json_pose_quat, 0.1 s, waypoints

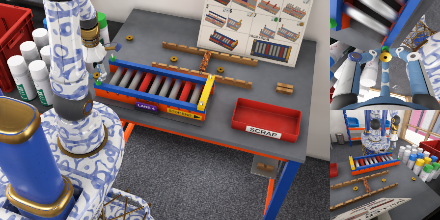R 330 94 112, 0 1 -100, -100 -4 0, 24, tips 0 -19 146, 17 10 146, -17 11 146. Base. Camera -529 -518 1077, 61 25 -75, 36 -93 -1
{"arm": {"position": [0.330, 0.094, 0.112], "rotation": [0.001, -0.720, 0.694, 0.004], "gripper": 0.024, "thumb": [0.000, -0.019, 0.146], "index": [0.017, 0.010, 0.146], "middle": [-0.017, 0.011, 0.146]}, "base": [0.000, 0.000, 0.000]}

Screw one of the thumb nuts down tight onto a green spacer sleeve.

{"arm": {"position": [0.330, 0.094, 0.106], "rotation": [-0.001, -0.718, 0.696, 0.000], "gripper": 0.009, "thumb": [0.000, -0.011, 0.142], "index": [0.006, 0.003, 0.140], "middle": [-0.006, 0.006, 0.141]}, "base": [0.001, 0.000, 0.000]}
